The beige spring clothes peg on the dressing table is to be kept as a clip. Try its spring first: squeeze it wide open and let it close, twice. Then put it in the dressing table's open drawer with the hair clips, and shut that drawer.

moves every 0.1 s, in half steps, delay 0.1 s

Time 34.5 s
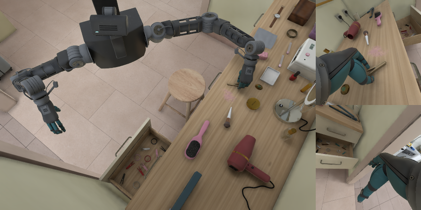C566 R374750343500600500536500407096t515488623i521606624m504606625r487607622e304758404 L612768403500600500514500599015t515474624i515431625m506456574r490460566e574747499

Lt500496500i500505500
Lt500496500i500505500
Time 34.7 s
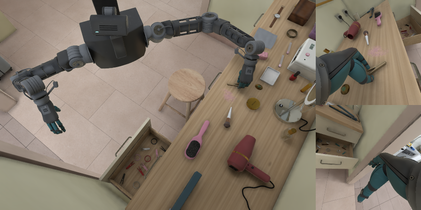C566 R374750343500600500536500407096t515488623i521606624m504606625r487607622e304757404 L612768403500600500514500599011t515472624i515434625m506456574r490460566e574747499

Lt500496500i501505500
Lt500496500i501505500
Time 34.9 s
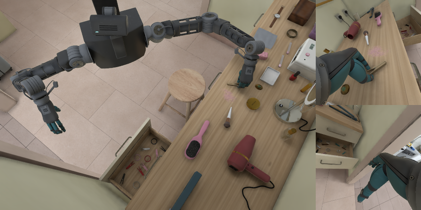C566 R374750343500600500536500407096t515488623i521606624m504606625r487607622e304757404 L612768403500600500514500599008t515470624i515437626m506456574r490460566e574747499

Lt500501500i500502500
Lt501489497i502511496m500500498r500500499
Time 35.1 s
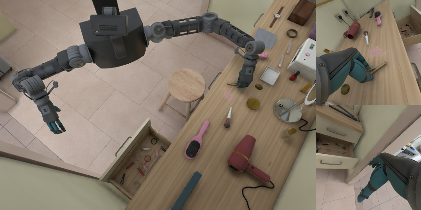C566 R374750343500600500536500407096t515488623i521606624m504606625r487607622e304757404 L612768403500600500514500599006t515469625i516439626m506456574r490460566e574747499

Lt502478492i503522491m500500497r500500497
Lt503469487i505528486m500500497
